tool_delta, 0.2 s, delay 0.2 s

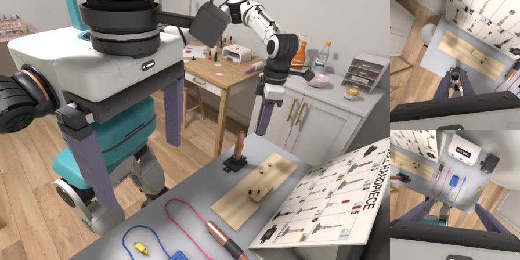R -63 232 219, 0 100 0, -52 0 -85, 128. L 234 420 569, 1 100 0, -16 0 -99, 27. Base. Camera 588, 2 61 79, 100 -4 0

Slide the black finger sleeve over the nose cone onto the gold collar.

R500500500500500500500 L460513474501499495473
